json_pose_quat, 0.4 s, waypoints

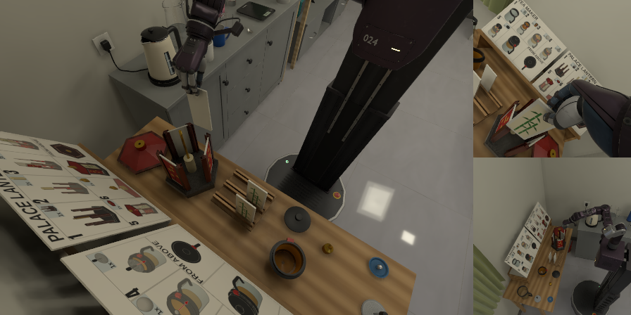R 487 -294 346, 14 4 -99, 95 26 15, 0, tips 13 32 104, 19 44 105, 5 44 105, -9 36 47, -18 35 43. Base. Camera 757 77 732, -41 -35 -84, -66 75 1
{"arm": {"position": [0.487, -0.294, 0.346], "rotation": [0.045, 0.604, 0.793, 0.058], "gripper": 0.000, "thumb": [0.013, 0.032, 0.104], "index": [0.019, 0.044, 0.105], "middle": [0.005, 0.044, 0.105], "ring": [-0.009, 0.036, 0.047], "little": [-0.018, 0.035, 0.043]}, "base": [0.000, 0.000, 0.000]}

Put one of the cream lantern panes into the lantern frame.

{"arm": {"position": [0.494, -0.309, 0.336], "rotation": [0.047, 0.659, 0.749, 0.055], "thumb": [0.014, 0.044, 0.099], "index": [0.019, 0.038, 0.103], "middle": [0.004, 0.037, 0.102]}}
